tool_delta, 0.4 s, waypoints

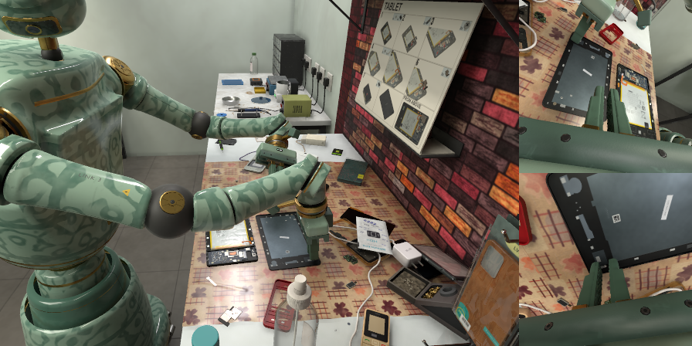R 134 533 581, 12 99 0, -11 1 99, 12. L 49 458 755, -5 49 -87, -94 -32 -13, 7. Base. Camera 553, 1 48 88, 100 -1 0

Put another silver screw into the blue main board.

R500500506500500498500 L500500500500500500502 B500500500
